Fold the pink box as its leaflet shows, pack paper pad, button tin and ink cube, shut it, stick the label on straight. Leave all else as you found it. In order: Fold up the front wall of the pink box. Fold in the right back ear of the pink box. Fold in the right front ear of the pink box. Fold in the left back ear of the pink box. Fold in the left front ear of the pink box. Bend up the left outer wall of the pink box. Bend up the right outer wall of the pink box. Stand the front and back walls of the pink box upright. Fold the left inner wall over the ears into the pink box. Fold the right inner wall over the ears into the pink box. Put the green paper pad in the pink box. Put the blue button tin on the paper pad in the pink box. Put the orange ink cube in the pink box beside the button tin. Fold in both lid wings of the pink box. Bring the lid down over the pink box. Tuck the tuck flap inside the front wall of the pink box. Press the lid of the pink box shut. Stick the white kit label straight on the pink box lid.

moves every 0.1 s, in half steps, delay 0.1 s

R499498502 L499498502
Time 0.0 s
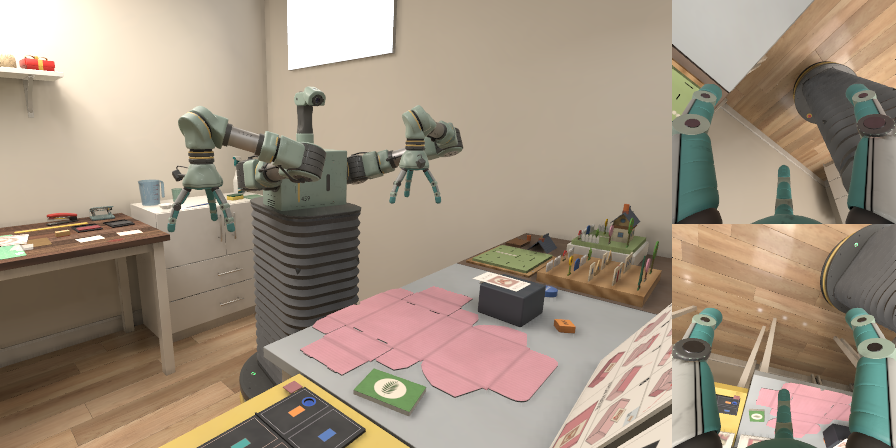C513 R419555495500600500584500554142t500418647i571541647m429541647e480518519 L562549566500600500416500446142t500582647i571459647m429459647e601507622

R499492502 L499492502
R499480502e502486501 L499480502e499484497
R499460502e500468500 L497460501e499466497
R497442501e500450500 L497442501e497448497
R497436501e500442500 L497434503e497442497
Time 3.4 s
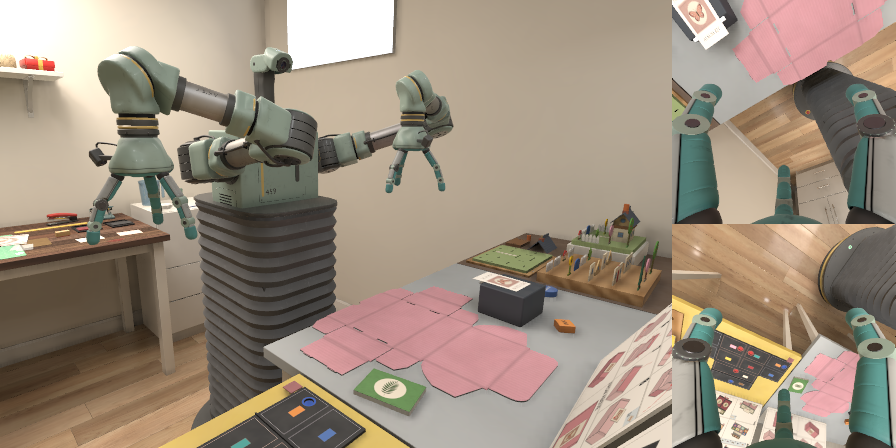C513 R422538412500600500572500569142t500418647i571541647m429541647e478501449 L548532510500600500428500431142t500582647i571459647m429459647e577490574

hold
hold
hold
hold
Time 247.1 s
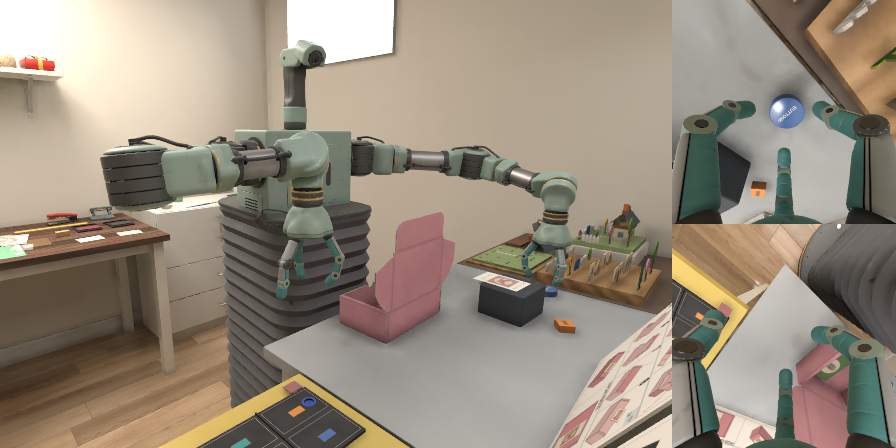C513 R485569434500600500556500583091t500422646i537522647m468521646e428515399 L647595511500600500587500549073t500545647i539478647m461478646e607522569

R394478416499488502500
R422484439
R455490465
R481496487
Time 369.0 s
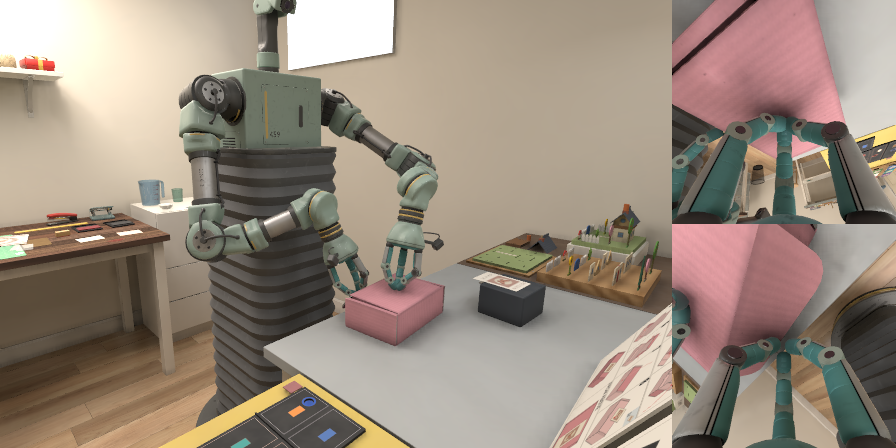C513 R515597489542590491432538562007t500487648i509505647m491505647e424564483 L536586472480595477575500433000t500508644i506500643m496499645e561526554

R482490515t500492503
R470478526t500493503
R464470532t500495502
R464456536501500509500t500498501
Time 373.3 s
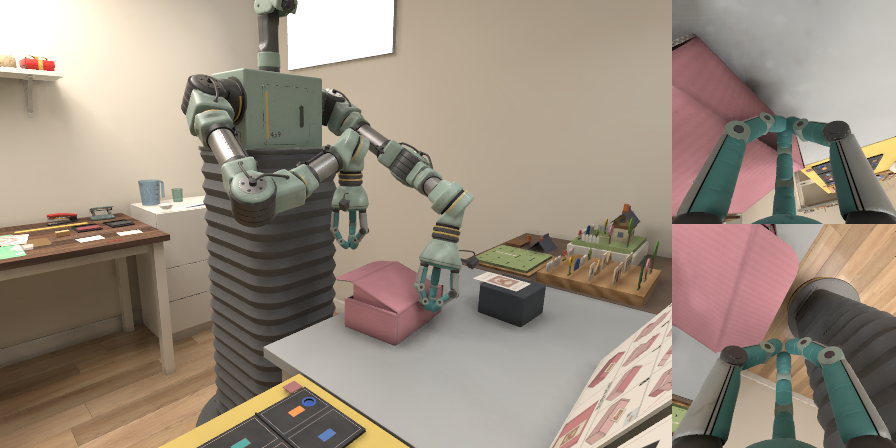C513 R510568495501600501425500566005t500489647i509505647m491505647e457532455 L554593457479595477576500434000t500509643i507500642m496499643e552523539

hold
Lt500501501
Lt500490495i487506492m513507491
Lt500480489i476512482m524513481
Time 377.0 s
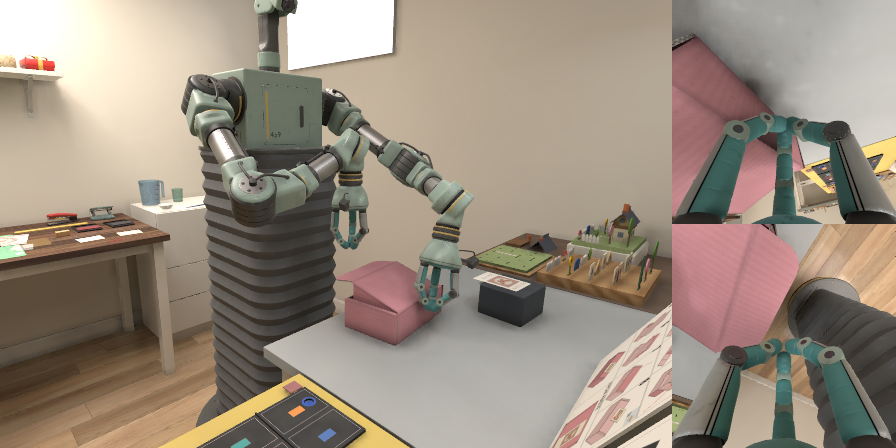C513 R510568495501600501425500566005t500489647i509505647m491505647e457532455 L554593457479595477576500434000t500510643i507500642m496499643e552523539

hold
Lt500500499i500500499m501500499
Lt500489494i486507490m515508489
Lt500479488i475513480m525514478
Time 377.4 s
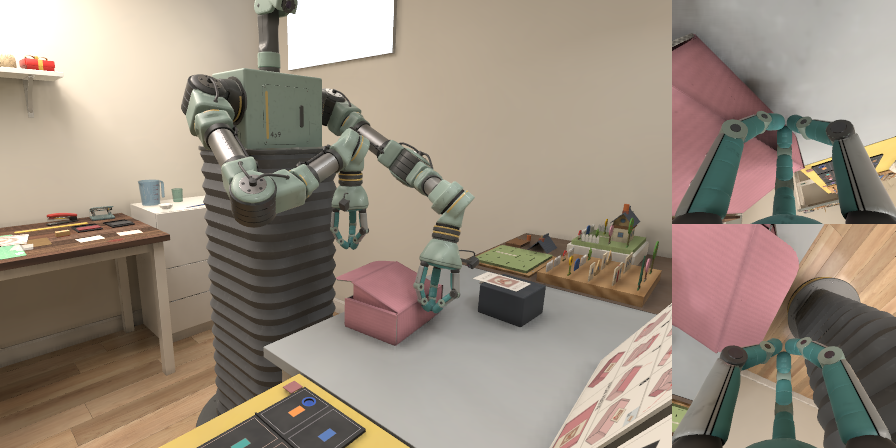C513 R510568495501600501425500566005t500489647i509505647m491505647e457532455 L554593457479595477576500434004t500513644i510498643m494497644e552523539

Li476512481m524513479
Lt500488493i484508489m516510487
Lt500495498i492504496m509506494
Lt500502501i499499501m501502500
Lt500504502i503497503m497499502
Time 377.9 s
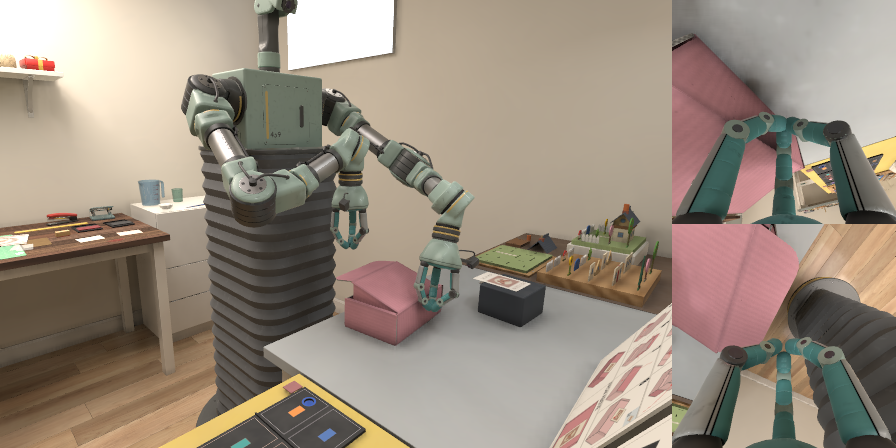C513 R510568495501600501425500566005t500489647i509505647m491505647e457532455 L554593457479595477576500434000t500509643i508500642m496498643e552523539

hold
Lt500500499i499500500m501501499
Lt500489494i485508490m514509489
Lt500479487i475513479m525514478
Li476512479m524514478
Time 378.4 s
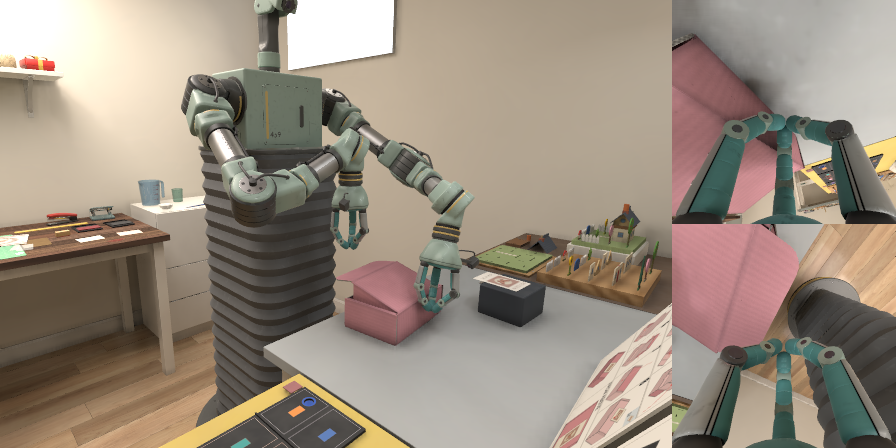C513 R510568495501600501425500566005t500489647i509505647m491505647e457532455 L554593457479595477576500434000t500511643i508499643m496499643e552523539

Lt500488493i484508488m517510487
Lt500495497i491504495m509506494
Lt500501501i499499500m501502500
Lt500504502i503497502m497499502
hold
Lt500501500i500499500m500501500
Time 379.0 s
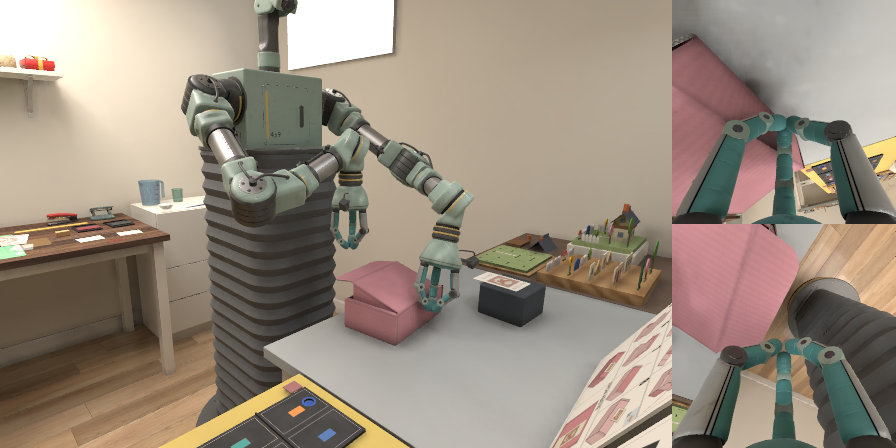C513 R510568495501600501425500566005t500489647i509505647m491505647e457532455 L554593457479595477576500434002t500512644i509499644m495498644e552523539

Lt500489494i486507491m513508490
Lt500480488i476513481m524514479
Lt500479486i474513478m526514476
Lt500486492i482509487m519511485
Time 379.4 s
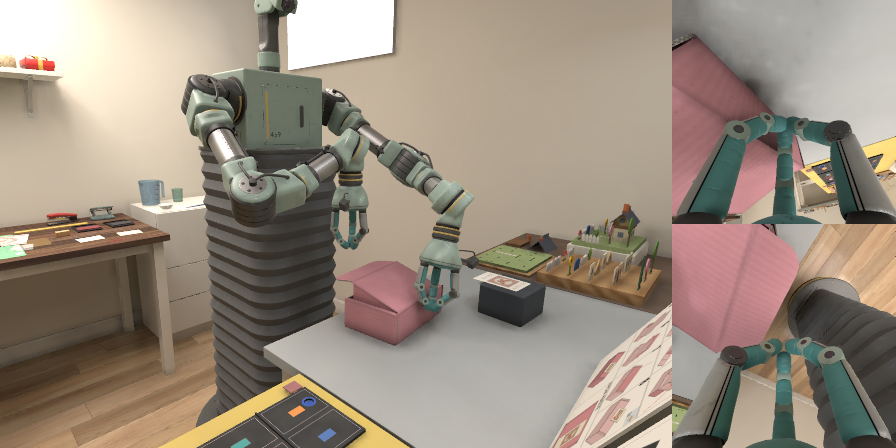C513 R510568495501600501425500566005t500489647i509505647m491505647e457532455 L554593457479595477576500434000t500509643i507500642m496499643e552523539

R497500501498500499500 Lt500493496i490504494m511507492
R492518506494498485500e473532510 Lt500499499i498500499m503502498
R484542509492496470500e438568525 L497496503t500504501i503497502m497499501
R478560514488494456500e401598542 L496496505t500503501
R474568514485494450500e375616562 Lt500502501
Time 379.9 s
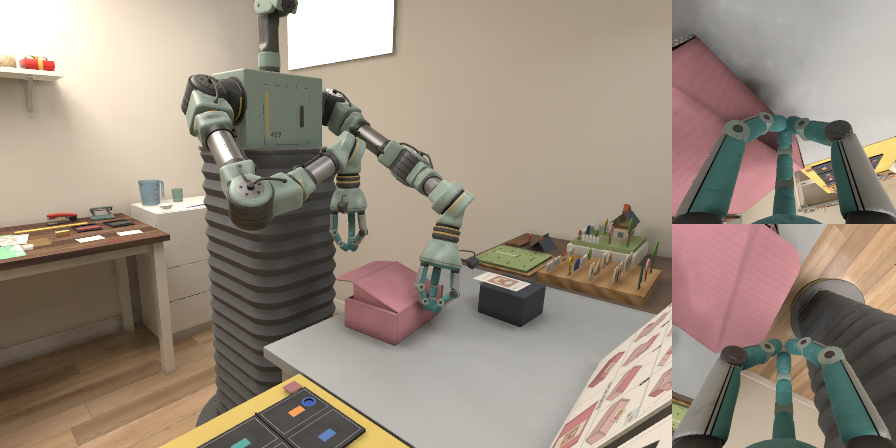C513 R509570495506600499424506565005t500489647i509505647m491505647e454536456 L554593457479595477576500434001t500511643i508499643m495498644e553523539

R476570513485494450500 L494496504t500492497i490505495m510506494
R480572508484494454500 Lt500482490i479511484m522512483
R491568501486496461500 L496498505t500478487i474514478m527515477
R502562494486496472500 Lt500484491i481510485m520511484
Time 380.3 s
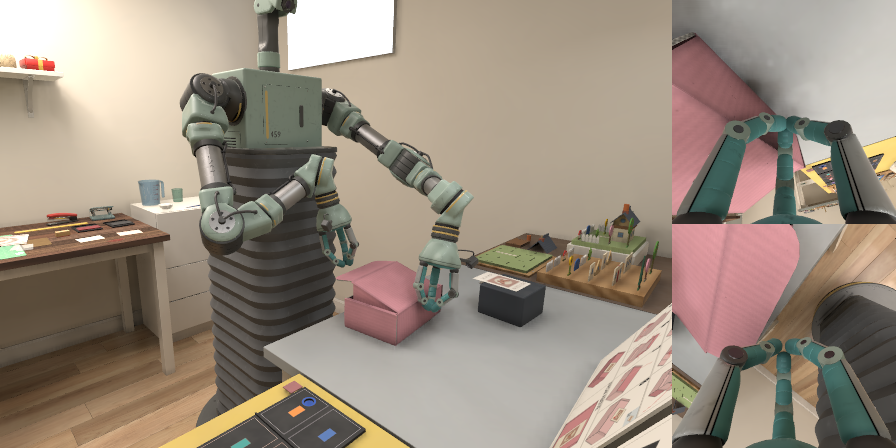C513 R506583497534594492427531561005t500489647i509505647m491505647e430556468 L553593457479595477575500434000t500509643i507500642m496499643e553523539

R515548488489498482500 Lt500491495i488505492m513507491
R520532486e484506503 Lt500498498i496501498m505502497
R517516489496500494500e497502501 Lt500504501i503497502m498498502
hold
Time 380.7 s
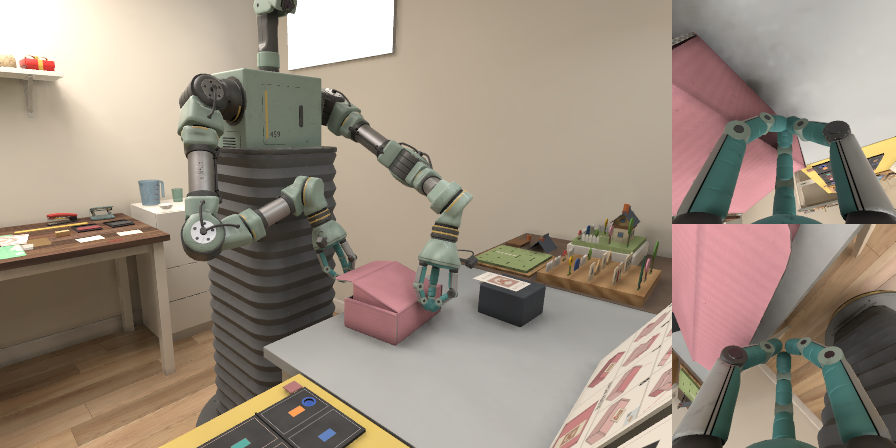C513 R508590496543590488430541558005t500489647i509505647m491505647e425557470 L553593457479595477575500434000t500510644i507500643m496499643e553523540

hold
Lt500492496i491503494m510505493
Lt500482490i479509485m521512483
R500498500t500498501 Lt500478486i474512478m526514476
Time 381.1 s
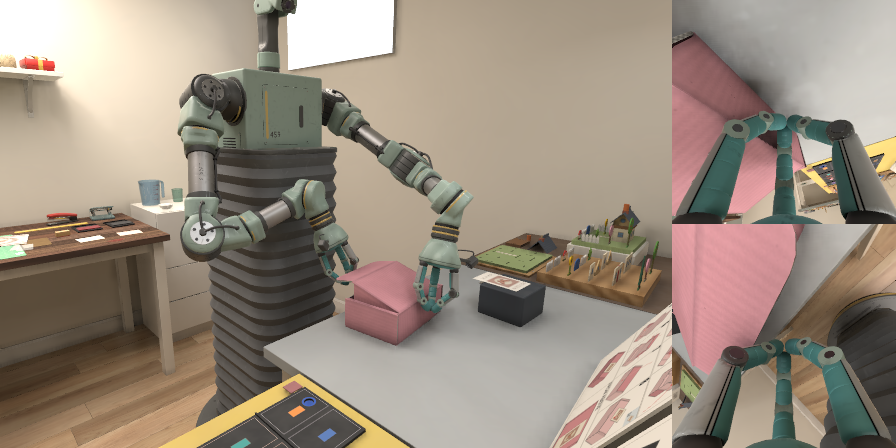C513 R509591495544589487431543558004t500491646i509505647m491505647e425558470 L553593457479595477575500434001t500512644i509500643m495498644e553523540

Lt500485491i481509486m519511484
Lt500492495i488504492m512507491
Rt500498501 Lt500498499i496500498m504503497
Lt500504502i503496503m497499502
Rt500498501
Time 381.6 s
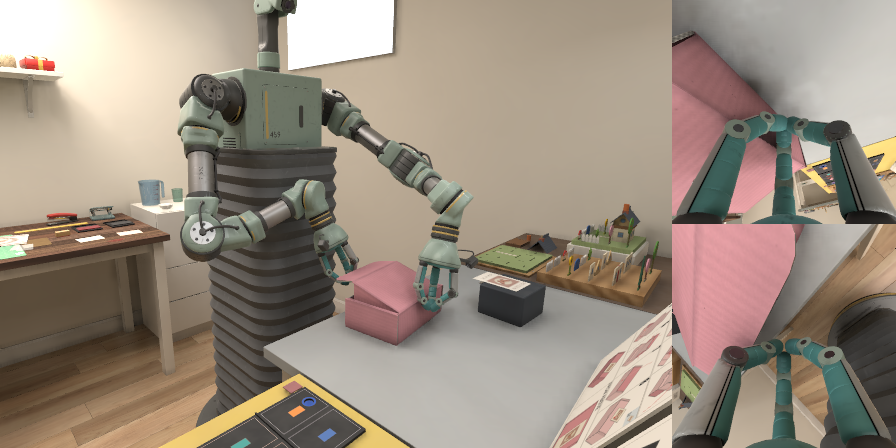C513 R509591495544589487431543558004t500490646i509505647m491505647e425558470 L553593457479595477575500434000t500510643i508501642m497498643e553523540

R503498499 Lt500502501i502497502
R508496494t500497501 Lt500495498i494501497m506504496
R517496489 Lt500484492i482507488m518511486
R523494483501500503500 Lt500477486i473512478m526515476
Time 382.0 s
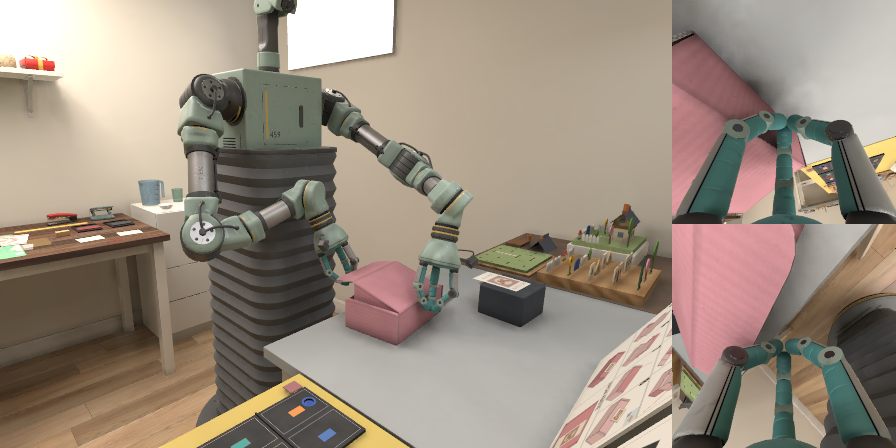C513 R510591495544589487431543558004t500490646i509505647m491505647e425557470 L553593457479595477575500434000t500511644i509501643m496498644e553523539

R526494481502500505500 Lt500485491i481507487m519511485
R526494479507500511500 Lt500492495i488502493m510507492
R526494481509500516500t500496502 Lt500498498i496497499m502502498
R521492482511502523500 Lt500503501i501494503m497499502
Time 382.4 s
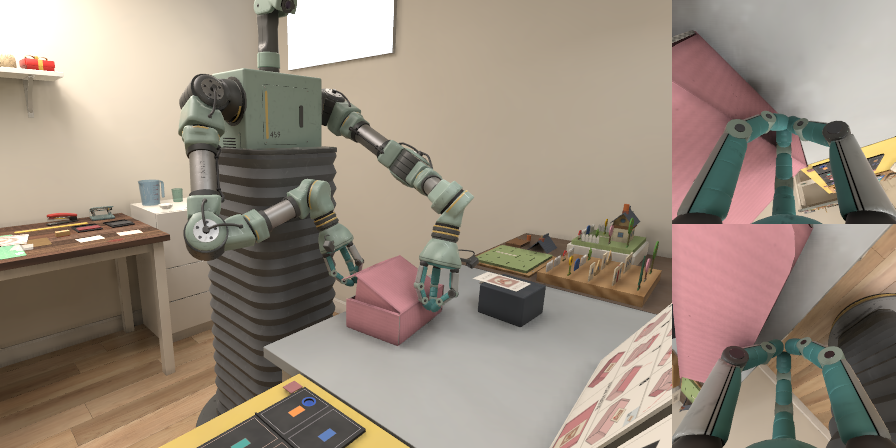C513 R513591492542590488430541559004t500491646i509505647m491505647e428556468 L554593457479595477575500434000t500510644i508503642m498499643e553523539

R517492487512502527500 Li501493502
R514492490510504531500 L495498502
R511492491510504531500 Lt500495497i494498497m506504496
R511490493508504532500t500496501 Lt500485491i482505488m518511486
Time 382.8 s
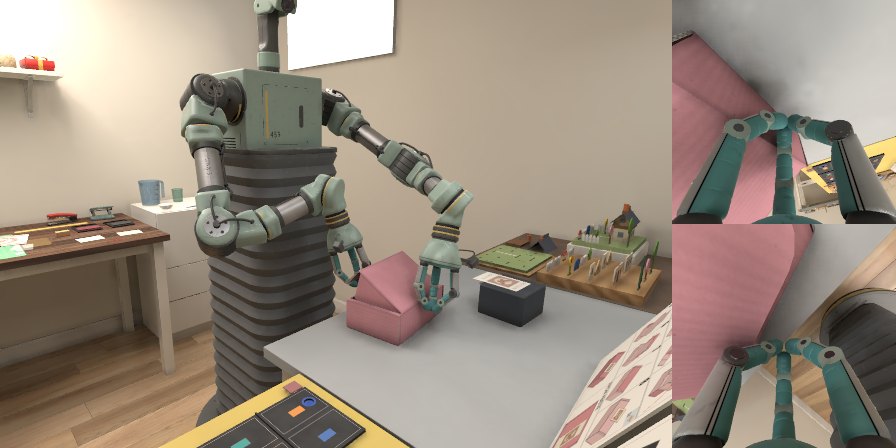C513 R515591490530595493426528561005t500490647i509505647m491505647e436553466 L554593457479595477575500434003t500513645i510501643m495498645e553523539

R509490493508502532500 Lt500477485i473510478m527515475
R509490493508502532500 Lt500485491i481506487m519511484
R507492492507502530500 Lt500492496i488502494m510507492
R504492495505502523500 Lt500499500i496497500m502503499
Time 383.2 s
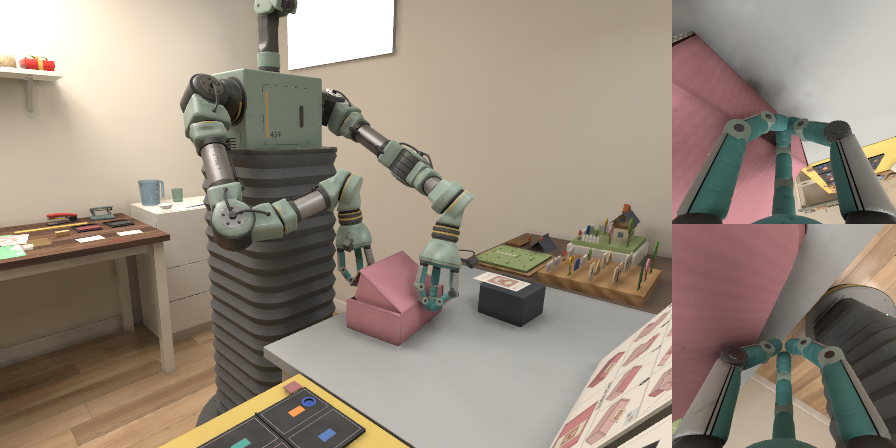C513 R516590489512599498424511564005t500489647i509505647m491505647e447547463 L554593457479595477575500434000t500509643i508502642m498499643e553523539

R503494497 Lt500503502i501493503m496500502
Rt500498501
Lt500501500m498500500
Lt500495497i494498498m507504496
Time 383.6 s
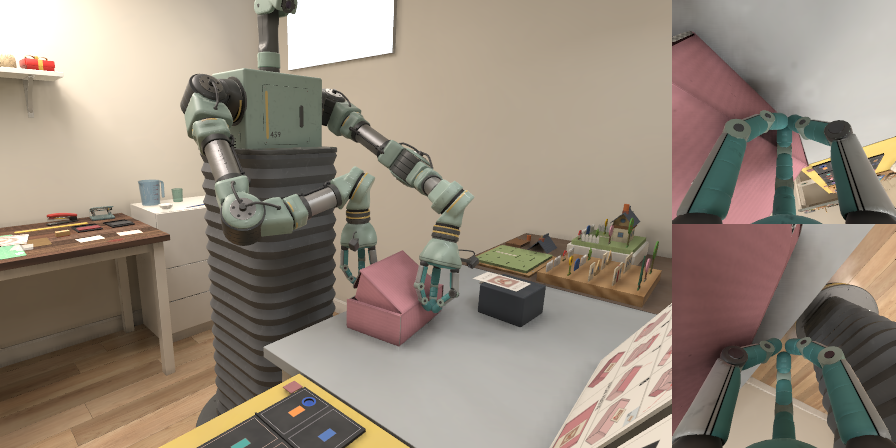C513 R516589488505600499424504564006t500488647i509505647m491505647e450545462 L554593457479595477575500434002t500513645i509502643m495498645e553523539

Rt500499500 Lt500485491i483505488m519510486
Lt500479486i475509479m526515477
Lt500487492i483505488m517510486
Rt500499500 Lt500494496i491500495m509506493
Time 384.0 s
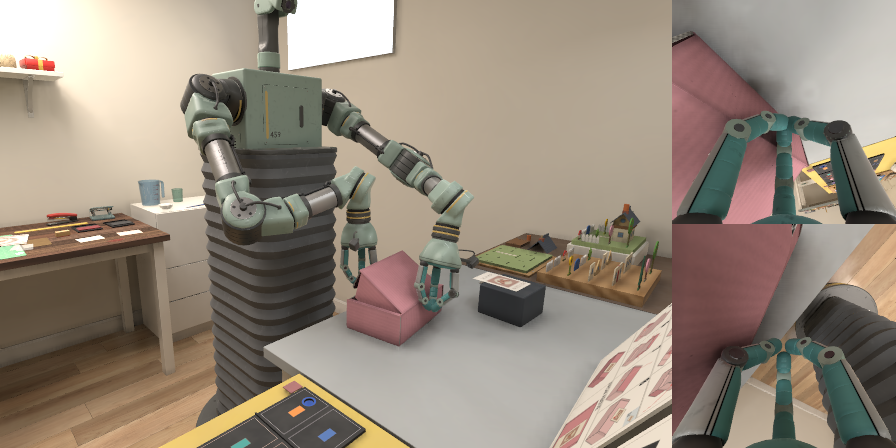C513 R516589488505600499424504564005t500489647i509505647m491505647e450545462 L554593457479595477575500434000t500510643i508503641m498499643e553523539

Lt500501500i499496501m501502499
Rt500499500 Lt500503501i502494503m497500501
Li502494503m497500501
Lm498500501
Lt500496499i496497499m504502498
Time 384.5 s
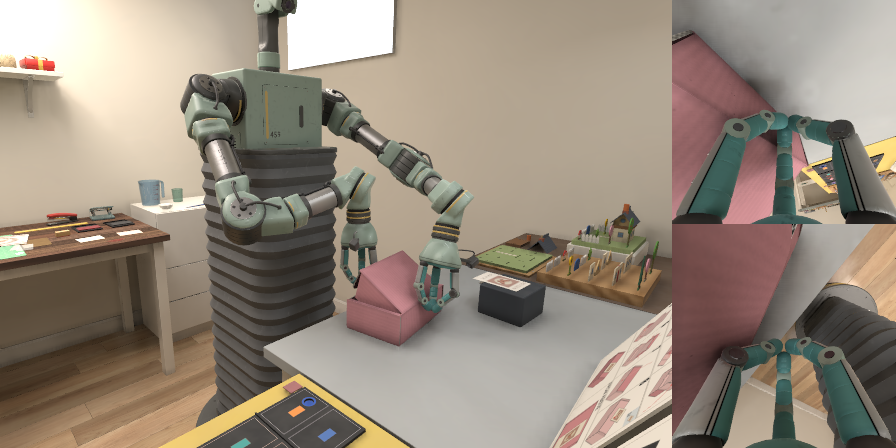C513 R516589488505600499424504564005t500490647i509505647m491505647e450545462 L553593457479595477575500434003t500513644i510502643m495499644e553523539

Rt500498500 Lt500486493i483504490m516509488
Lt500478487i474509480m525514477
Lt500483490i479507485m520512483
Lt500490495i487502493m512508491
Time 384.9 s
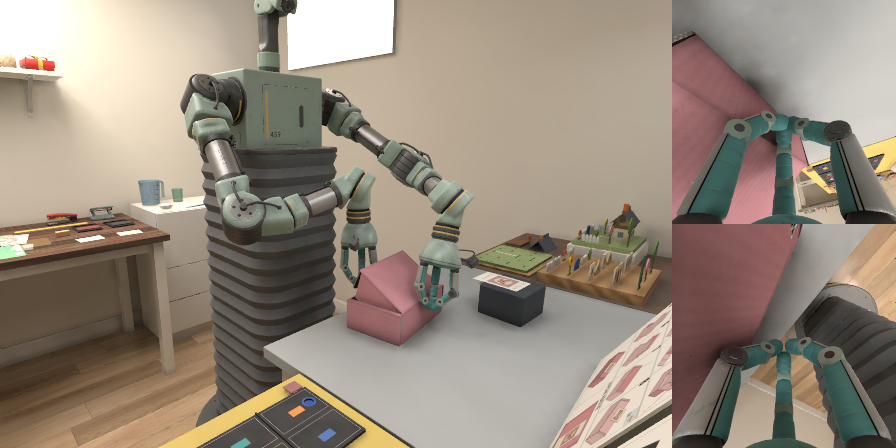C513 R516589488505600499424504564005t500490646i509505647m491505647e450545462 L554593457479595477575500434000t500509643i508503642m498499642e553523539

Lt500497499i494497499m504503498
Lt500503501i501493503m497499502
hold
Rt500497501
hold
Lt500490495i488501493m512507491
Lt500481488i478507482m523513480
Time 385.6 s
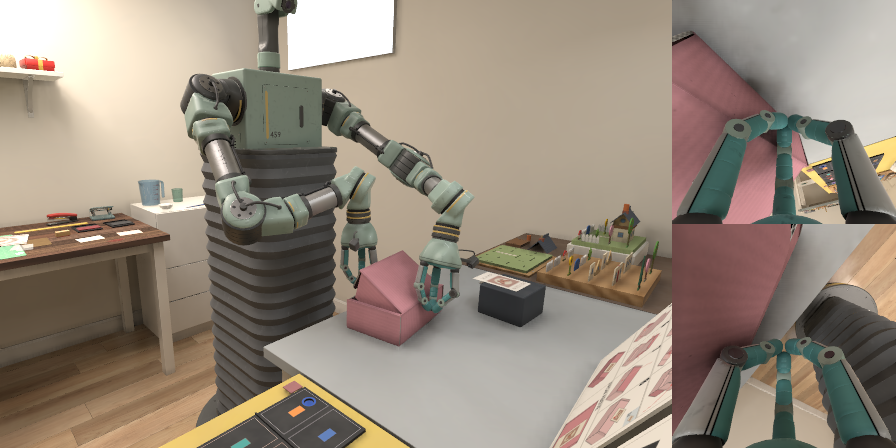C513 R516589488505600499424504564005t500490646i509505647m491505647e450545462 L554593457479595477575500434003t500513645i510502644m495498645e553523539

Rt500498501 Lt500479486i475509479m525515477
Lt500487492i483505488m517511486
Rt500498501 Lt500494496i490500495m509507493
R503496499 Lt500500501i498495501m501502499
R505498498 Lt500503502i502493503m496499502
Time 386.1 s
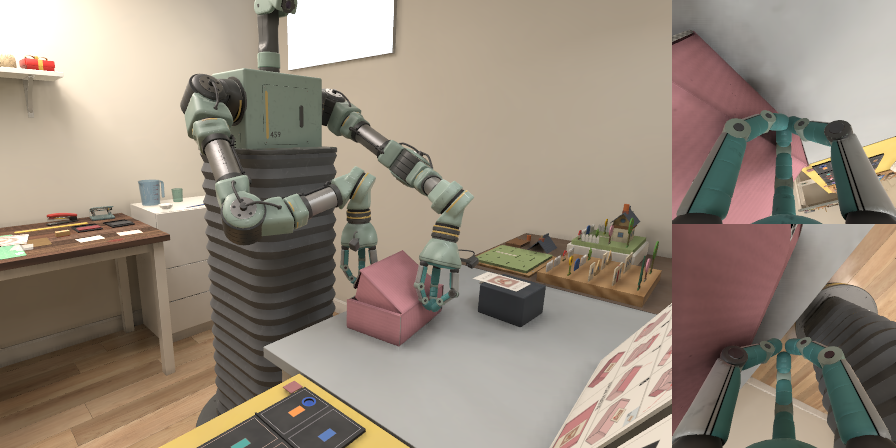C513 R516589488505600499424504564005t500489647i509505647m491505647e450545462 L553593457479595477575500434000t500511643i509503642m498499643e553523539

R506500496 Lt500503501i502493503
R508502496 Lm498500501
R505506498t500499501 Lt500496498i495497499m505503497
R503510499 Lt500485493i482504490m517510488
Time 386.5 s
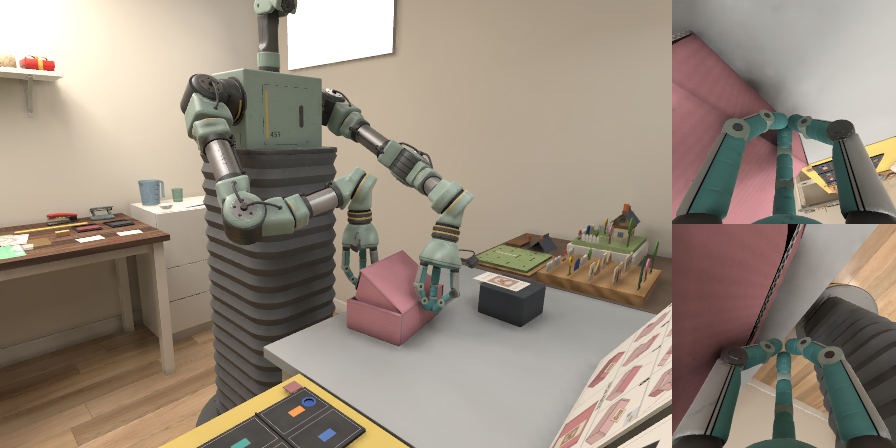C513 R517590488505600499424504564005t500489647i509505647m491505647e451545463 L554593457479595477575500434002t500513644i510502643m495498644e553523539

R499514502t500499500e497514516 Lt500477486i473509479m526515476
R497516503 Lt500481488i476508482m522513480
R497518503 Lt500488493i484504490m514509488
R497518503 Lt500495497i492499496m507505495
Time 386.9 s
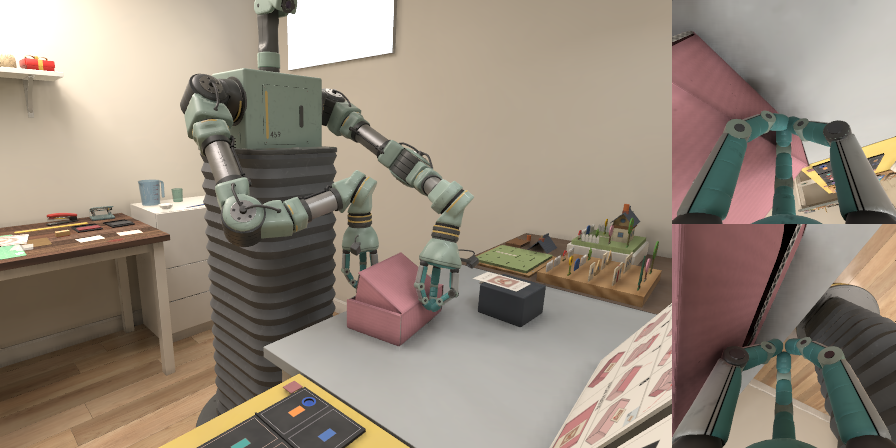C513 R517592488505600499424504565005t500490647i509505647m491505647e450546464 L554593457479595477575500434000t500509643i508503642m498499643e553523539

R496516505 Lt500501501i500495502m498501501
R497512503 Lt500503501i502494502m496500501
R497508503 Li501494502m497500501
hold
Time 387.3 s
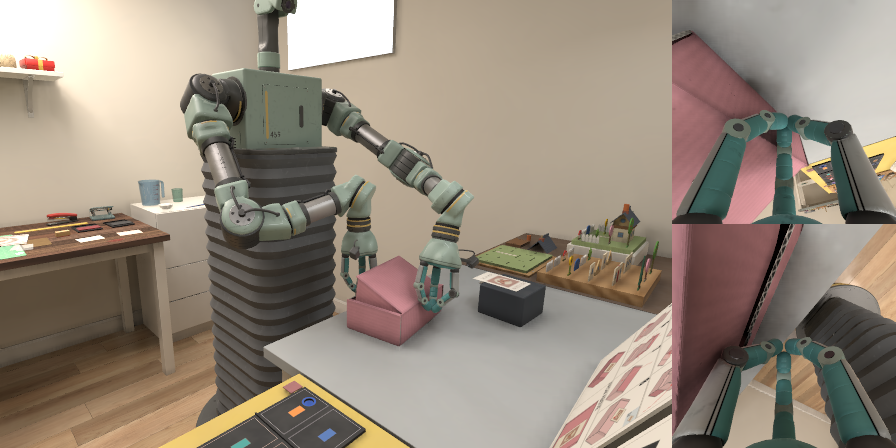C513 R517595488505600499424504564005t500490647i509505647m491505647e449548466 L554593457479595477575500434002t500512645i510502643m495498644e553523539

Rt500498500 Lt500496498i495498499m505503497
Lt500485493i483504490m517510488
Lt500478486i474510479m526515476
Rt500498501 Lt500484491i480506486m520511484
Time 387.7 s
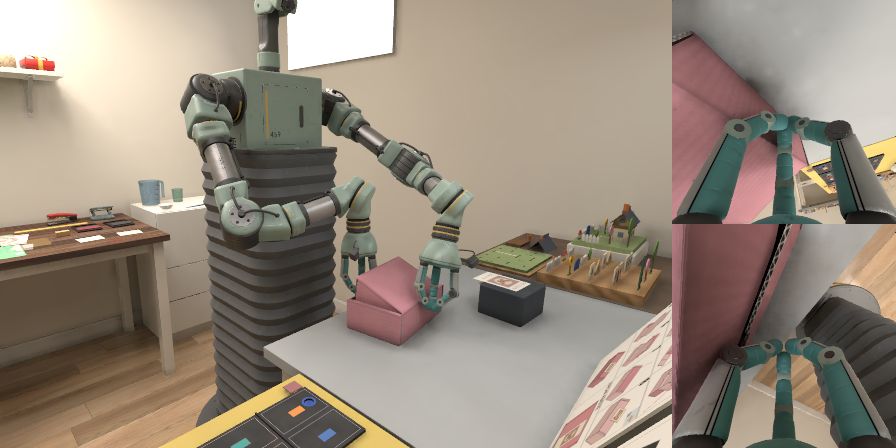C513 R516595489505600499424504564005t500490646i509505647m491505647e448548466 L554593457479595477575500434000t500510644i508502642m497499643e553523539

Lt500491495i488502493m512507491
Lt500498499i495497499m503503498
Lt500503501i502493503m497499502
hold
Li501494502
Lt500497499i496497499m503503498
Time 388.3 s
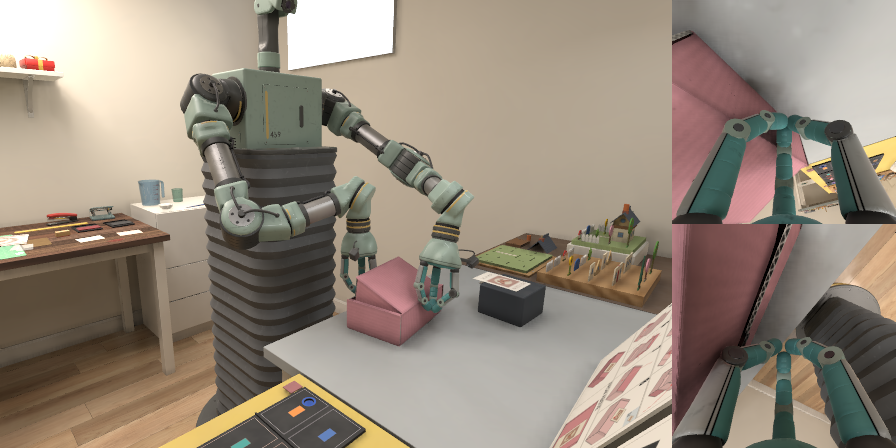C513 R516595488505600499424504564005t500489647i509505647m491505647e448548466 L554593457479595477575500434002t500513645i510502643m495498644e553523539

Lt500487493i484504490m516509488
Rt500499500 Lt500478487i475509480m525515477
Lt500483490i479507485m520512483
Lt500491495i487502493m512508491
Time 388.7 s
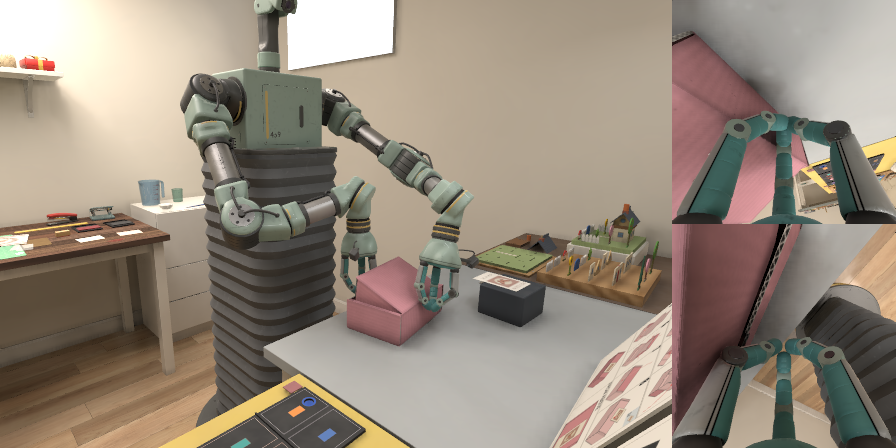C513 R516595488505600499424504564005t500489647i509505647m491505647e448548466 L554593457479595477575500434000t500509643i508503642m498499643e553523539

Lt500498498i495497499m504504497
Lt500503501i502493503m496500502
hold
hold
Lt500499500i499495501m501501499
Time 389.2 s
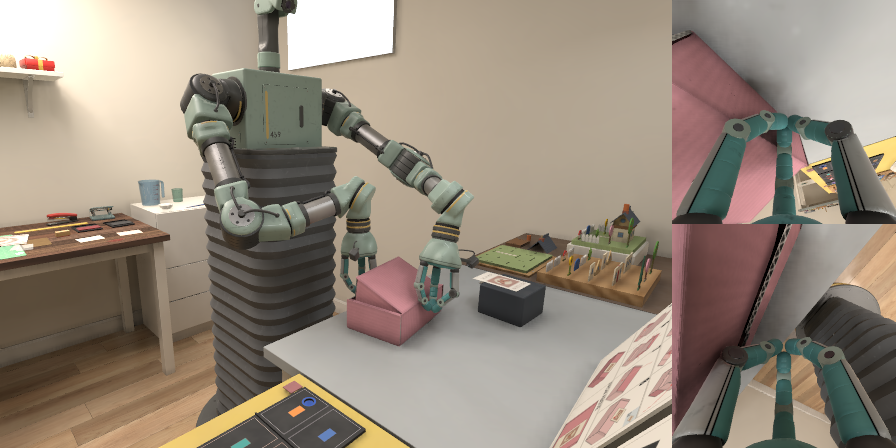C513 R516595488505600499424504564005t500489646i509505647m491505647e448548466 L554593457479595477575500434002t500513645i510502643m495498645e553523539

Lt500489494i487502493m514508490
Lt500480487i477508482m525514479
Lt500482489i478507484m523513481
Rt500499501 Lt500490494i486503491m514509489
Lt500497498i494498498m506504496
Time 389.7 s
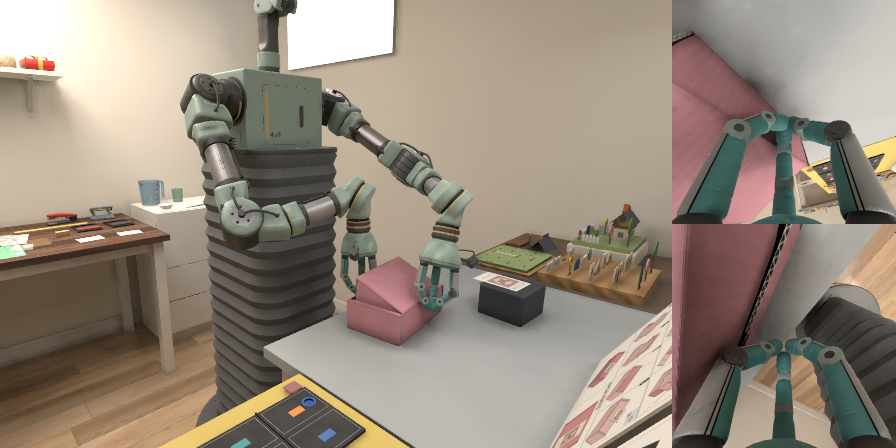C513 R516595488505600499424504564005t500489646i509505647m491505647e448548466 L554593457479595477575500434000t500510643i508503641m498499643e553523539

Lt500503501i502494503m498500501
L497492503t500503501i503494503m497499501
R497498503t500499500 L504472501500494500500
R494498504 L506450502500492500500t500499500i500495501m501501500
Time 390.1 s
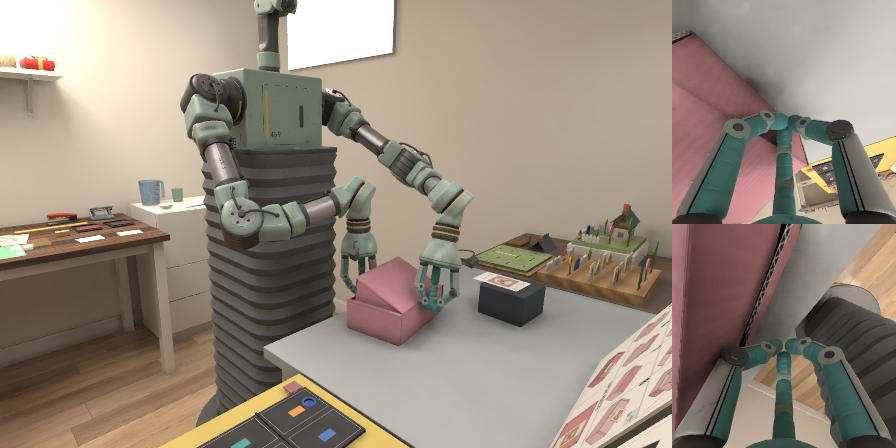C513 R516595488505600499424504564005t500490647i509505647m491505647e448548466 L553593457479595477575500434002t500513644i510502643m496498644e553523539

L502432507500490500500t500488495i486503492m513508491
L492428516498490499500t500479488i475512481m524514480
L469434529t500479487i474513479m525514477
Rt500501499 L451446542500496500500t500487492i483508488m518510485
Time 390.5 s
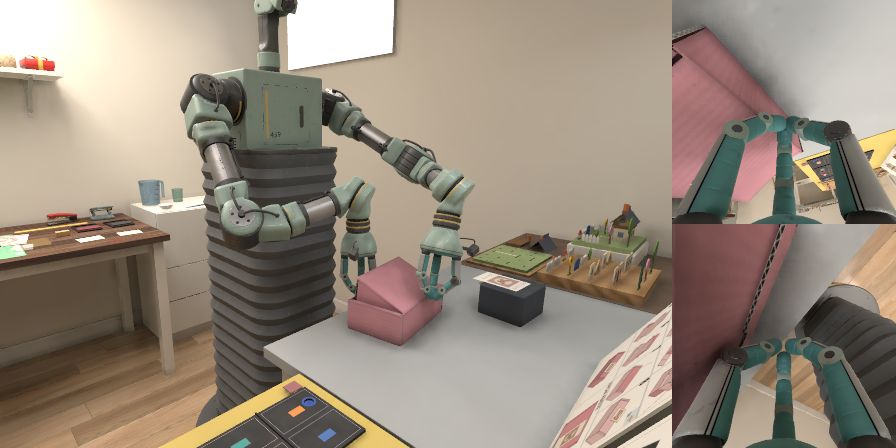C513 R516595489504600499424504564005t500489647i509505647m491505647e448548466 L554585458480595476578500438000t500509644i508500642m497499643e557521542

L438462550t500493496i490503494m511506492
R497496503t500501500 L435476552t500500499i498499499m503502498
R489496509 L439494547t500504501i503497502m498499501
R477492511 L446506540
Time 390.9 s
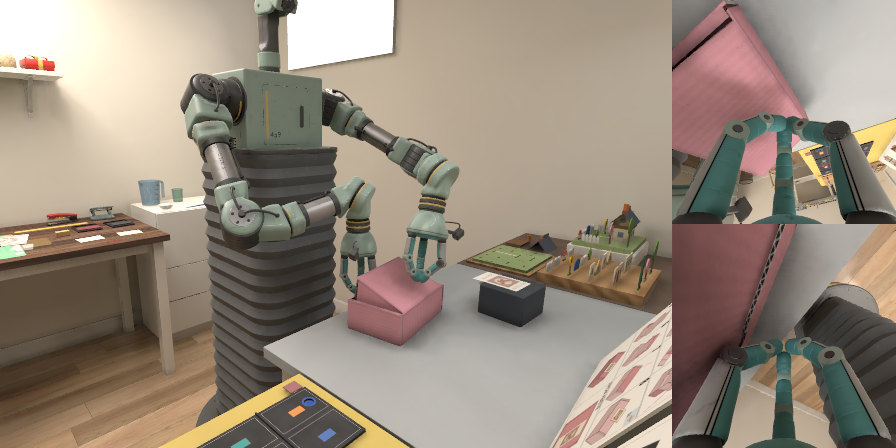C513 R516595489504600499424504564005t500490646i509505647m491505647e448548466 L546578464481595475579500439000t500510644i508499643m497498644e562520549

R460484512 L460516530
R447472507 L472520520t500494497i493503496m507504495
R437462497 L483524513t500484491i481510486m519511485
R434454483 L487524508t500478486i474514477m526515476
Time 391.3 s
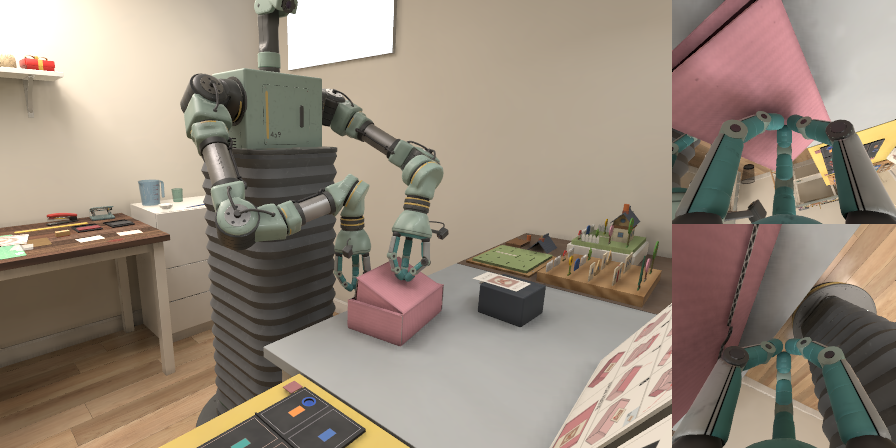C513 R511594490504600499424504564005t500490647i509505647m491505647e445548464 L539580470481595476579500439002t500512644i510498644m496498644e563523554

R436450465e454470444 L489528507t500483490i480510484m521512482
R440446447e451464441 L491530507t500490495i487505492m514507490
R444444436 L494532506t500497498i495501498m506503496
R446444430 L494528504t500503502i503497503m498498502
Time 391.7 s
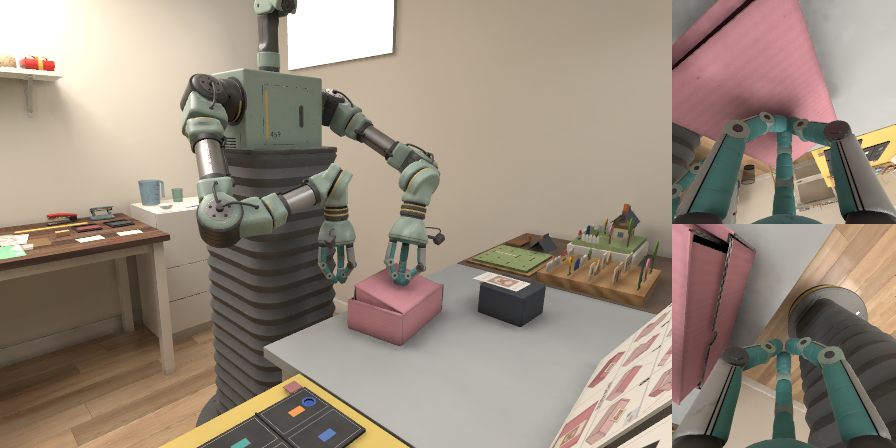C513 R502587486505600499424504564005t500490647i509505647m491505647e438544456 L538584471481595476579500439000t500509643i507501641m497499643e562525554

R449444427 Lt500504502i504497503m498498502
R453450435 L497510503t500496498i495501497m507503496
R467464455 Lt500486492i482508488m519511485
Lt500478486i473513478m527516475
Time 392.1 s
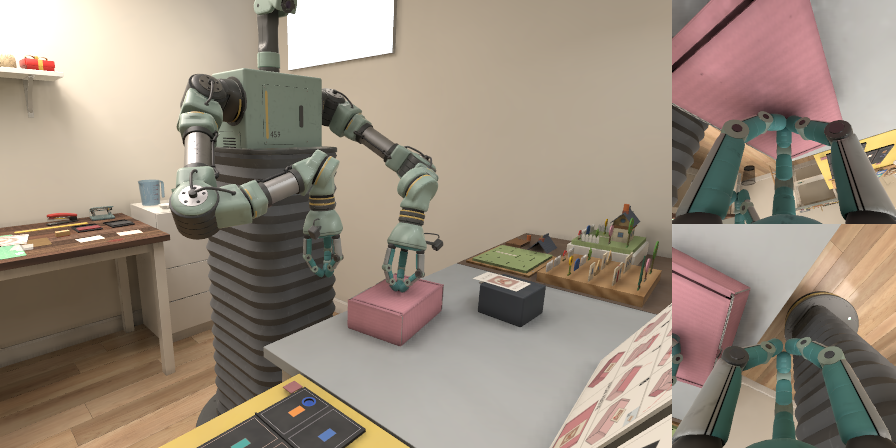C513 R493578474504600499424504564005t500490647i509505647m491505647e428535444 L538587471481595476579500439000t500510643i509500642m496498644e561527555

Lt500480488i474512480m526515477
Lt500480488
R499496502 Li474511480
Lt500480488i473511480m526516477
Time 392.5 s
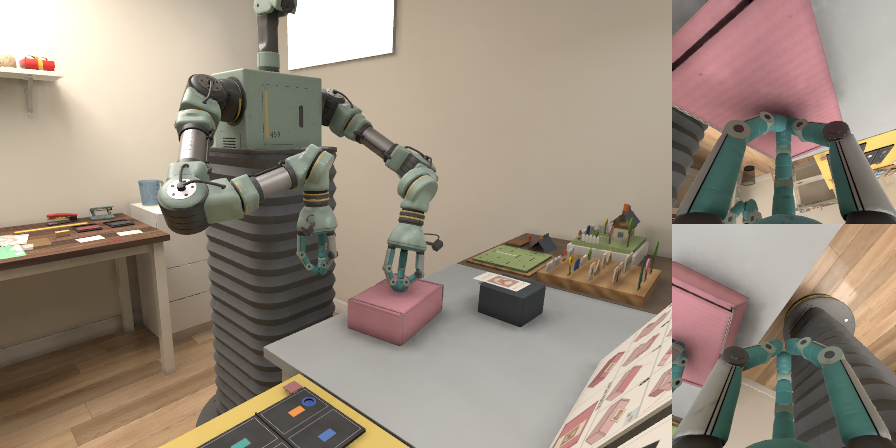C513 R491576472504600499424504564005t500490647i509505647m491505647e427534444 L538587471481595476579500439000t500508643i507501642m498498643e561527555

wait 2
Lt500485490i478509484m521514481
Lt500491495i485506491m514510489
Lt500497498i493501497m506505495
Lt500503501i501497501m498501500
L501490504t500504502i502497502m497500501
L505468510t500508502i507494502m492497501
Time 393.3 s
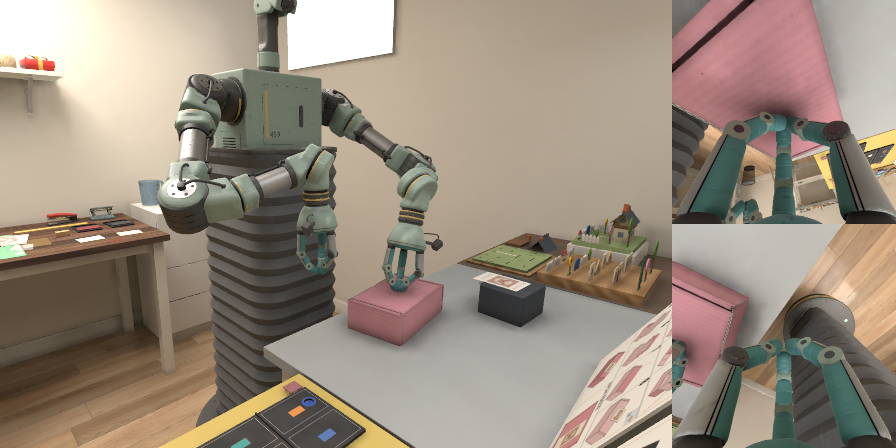C513 R491576472504600499424504564005t500490647i509505647m491505647e427534443 L537587471481595476579500439000t500510644i508500643m495497645e561527555

L518448527497502490500t500512502i511491503m486493502
L537436551490502475500t500511501i511491502m485491501
L557442579483504456500m490493501
L571452599478506442500
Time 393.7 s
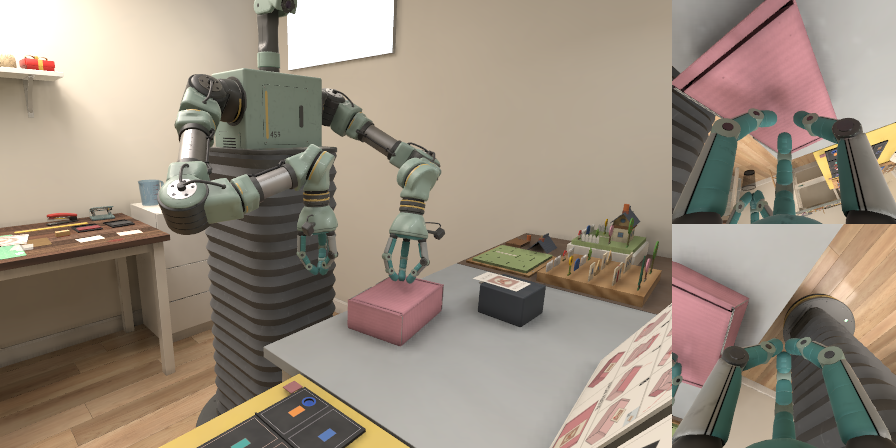C513 R491576472504600499424503564005t500490647i509505647m491505647e427534443 L541580475487596473579493438026t500522646i519491646m482490646e564524558

L583464609475508432500
L586470612472508427500i500499500
L591478610469506424500
L595488603465504424500t500499500i499500500m501500500
